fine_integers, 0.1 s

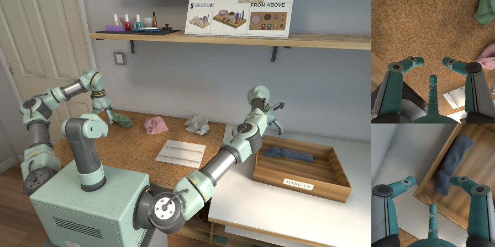R 659 -558 138, 29 -41 -87, -95 2 -32, 80, tips 0 -48 146, 41 24 146, -41 24 146. L 510 296 150, 9 0 -100, 100 4 9, 44, tips 0 30 146, 26 -15 147, -26 -15 147. Base. Camera -332 -365 666, 85 22 -47, 25 -97 1
65859,-55790,13829,20078,-21876,7897,7964,0,-4829,14634,4119,2353,14633,-4140,2374,14636,51043,29623,14966,21337,22145,893,4360,0,3006,14638,2564,-1475,14675,-2583,-1479,14683,0,0,0

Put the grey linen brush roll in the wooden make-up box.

65418,-57209,13597,20593,-22389,8144,9727,0,-5829,14634,5069,2903,14633,-5040,2874,14636,51065,29671,14938,21331,22138,877,4394,0,3050,14723,2576,-1477,14669,-2628,-1505,14702,0,-20,-1
